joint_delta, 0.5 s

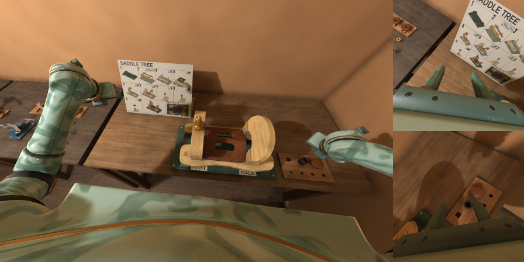R joints 39 79 -69 119 51 -82 -57, 391 -467 155, 43 -39 -82, -67 -74 0, 58. L joints 16 41 -2 122 65 -119 -101, 465 403 275, 57 23 -79, 37 -93 0, 62. Torso joints 488. Base. Camera 96 8 652, 54 6 -84, 11 -99 0

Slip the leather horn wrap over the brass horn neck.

R442462470401395597522500 L500500500500500500500500 B500500500
